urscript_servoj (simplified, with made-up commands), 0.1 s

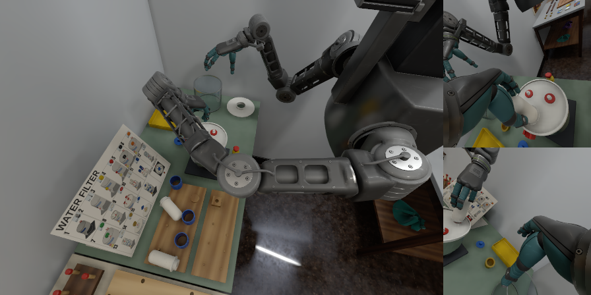R joints 20 17 5 131 33 -99 -3, 509 -244 1114, 24 9 -97, 91 33 25, 96, tips 15 -12 123, 21 106 124, 4 106 125, -13 107 122. L joints 78 14 -70 61 109 -98 -86, 547 17 1052, 0 0 -100, 71 71 -1, 55, tips 14 -10 124, 24 -79 125, 7 -80 125, -10 -40 63. Torso joints 392. Base. Camera 374 519 1638, 8 -56 -82, -98 -19 3
right: servoj([0.3545, 0.2890, 0.0931, 2.2806, 0.5809, -1.7198, -0.0551])
right: rq_move(0)
right: set_thumb([0.015, -0.012, 0.123])
right: set_index([0.021, 0.106, 0.124])
right: set_middle([0.004, 0.106, 0.125])
right: set_ring([-0.013, 0.107, 0.122])
left: servoj([1.3548, 0.2445, -1.2263, 1.0560, 1.8998, -1.7046, -1.5076])
left: rq_move(110)
left: set_thumb([0.014, -0.010, 0.124])
left: set_index([0.024, -0.079, 0.125])
left: set_middle([0.007, -0.080, 0.125])
left: set_ring([-0.010, -0.040, 0.063])
set_torso([0.392])
set_base([0.000, 0.000, 0.0000])

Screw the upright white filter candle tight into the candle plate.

left: servoj([1.3553, 0.2452, -1.2274, 1.0572, 1.8984, -1.7035, -1.5061])
left: rq_move(115)
left: set_thumb([0.015, -0.013, 0.124])
left: set_index([0.024, -0.080, 0.125])
left: set_ring([-0.010, -0.040, 0.066])
set_base([0.000, 0.000, 0.0002])
